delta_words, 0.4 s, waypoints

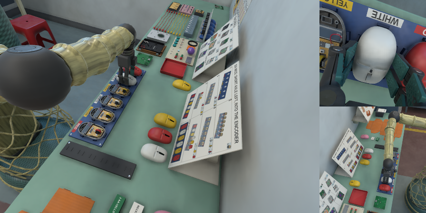R -96 592 698, 0 100 2, 28 -2 96, 62. Camera 632, 10 75 65, 99 -13 0

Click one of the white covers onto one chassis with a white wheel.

R right 1 down 1 away 1 open 12
